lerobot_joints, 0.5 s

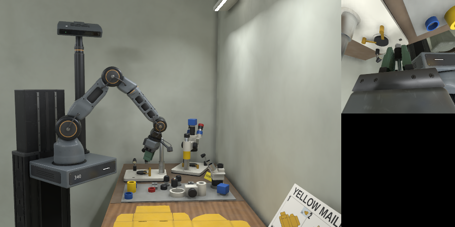R joints -51 34 107 13 57 24, 278 324 936, -32 -11 -94, 32 -95 0, 19. Torso joints 546. Base. Camera 1277 -910 1306, -57 82 -9, 82 57 1
{"j1.pos": -51.0, "j2.pos": 33.6, "j3.pos": 107.4, "j4.pos": 12.6, "j5.pos": 56.5, "j6.pos": 23.9, "grip.pos": 20, "t1.pos": 546.3, "forward.pos": 0.0, "left.pos": 0.0, "turn_left.pos": 0.0}

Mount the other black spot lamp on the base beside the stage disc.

{"j1.pos": -51.5, "j2.pos": 30.7, "j3.pos": 128.1, "j4.pos": 36.2, "j5.pos": 33.5, "j6.pos": 37.8, "grip.pos": 0, "t1.pos": 546.3, "forward.pos": 0.0, "left.pos": 0.0, "turn_left.pos": 0.0}
